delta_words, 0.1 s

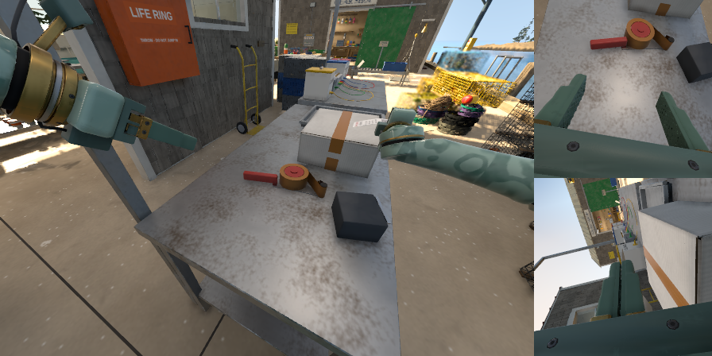R 383 203 536, 44 11 89, -3 99 -11, 0. L -158 125 276, 44 64 63, 82 0 -57, 77. Base. Head 0 38. Camera 1204, 0 61 79, 100 0 0

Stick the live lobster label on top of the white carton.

R up 1 near 1 close 1 L right 0 B509499509 E499500
